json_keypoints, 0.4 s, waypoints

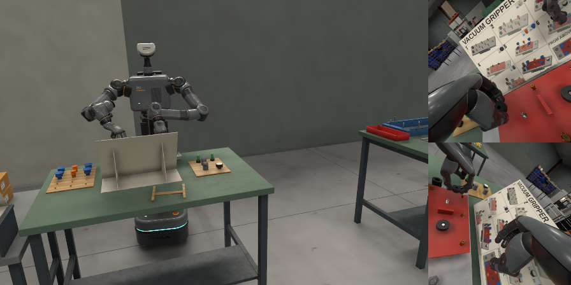R 653 -153 181, 1 1 -100, 51 86 1, 31, tips 17 23 123, 26 71 125, 6 71 124, -13 40 67. L 532 65 136, 0 0 -100, -95 -32 0, 21, tips 17 -29 123, 25 -66 124, 6 -67 124, -14 -42 56. Base. Camera 2417 167 692, -95 12 -29, 13 99 -4
{"right": {"points": [651.3, -153.5, 301.3, 639.7, -175.0, 181.0, 665.7, -130.8, 181.5], "thumb": [16.5, 22.8, 123.3], "index": [25.7, 70.6, 124.6], "middle": [5.6, 70.6, 124.4], "ring": [-13.1, 40.3, 66.7]}, "left": {"points": [531.4, 64.9, 256.5, 512.6, 58.1, 136.4, 551.3, 71.3, 136.5], "thumb": [17.3, -28.8, 123.4], "index": [25.2, -65.6, 124.2], "middle": [5.6, -66.7, 124.3], "ring": [-13.5, -42.3, 56.3]}, "base": [0.0, 0.0, 0.000]}

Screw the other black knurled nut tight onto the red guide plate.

{"right": {"points": [651.0, -152.5, 301.0, 639.8, -173.6, 180.7, 665.1, -129.9, 181.3], "thumb": [16.6, 23.5, 123.2], "index": [25.6, 70.3, 124.6], "middle": [5.6, 70.7, 124.4], "ring": [-13.1, 39.9, 66.6]}, "left": {"points": [520.6, 29.9, 248.3, 508.2, 24.6, 128.3, 532.5, 35.9, 128.3], "thumb": [18.2, -39.3, 120.9], "index": [25.3, -60.8, 123.1], "middle": [5.6, -61.3, 122.4], "ring": [-13.3, -42.0, 57.0]}, "base": [0.0, 0.0, 0.001]}
